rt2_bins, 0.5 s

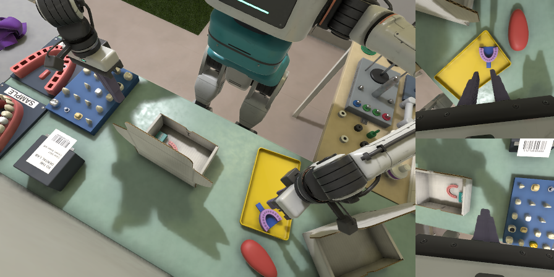R 479 -217 970, 1 20 -98, -2 -98 -20, 0. L 501 304 936, -1 -3 -100, 94 -35 0, 29. Camera 705 143 1541, -39 -13 -91, -49 87 9

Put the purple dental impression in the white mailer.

0 128 128 128 128 128 128 255 138 162 89 132 128 122 198
